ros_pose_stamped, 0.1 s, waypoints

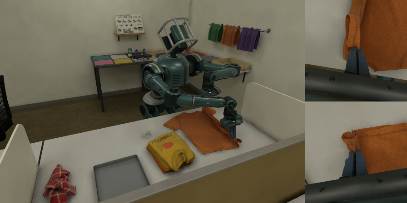R 604 -85 48, 25 12 -96, -37 -91 -21, 4. L 353 7 111, 2 5 -100, -39 -92 -6, 2. Base. Camera 951 -981 706, -68 58 -46, 65 76 0
right_pose: {position: {x: 0.6045, y: -0.0850, z: 0.0482}, orientation: {x: -0.970, y: 0.201, z: -0.110, w: 0.084}}
right_gripper: {position: 0.0035}
left_pose: {position: {x: 0.3529, y: 0.0073, z: 0.1114}, orientation: {x: -0.980, y: 0.199, z: -0.002, w: 0.029}}
left_gripper: {position: 0.0022}
base: {forward: 0.0000, left: 0.0000, turn_left: 0.000}

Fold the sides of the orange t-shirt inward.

right_pose: {position: {x: 0.6009, y: -0.0934, z: 0.0434}, orientation: {x: -0.967, y: 0.202, z: -0.115, w: 0.106}}
left_pose: {position: {x: 0.3412, y: -0.0206, z: 0.0928}, orientation: {x: -0.980, y: 0.197, z: 0.007, w: 0.005}}
left_gripper: {position: 0.0033}
base: {forward: 0.0001, left: 0.0000, turn_left: 0.000}
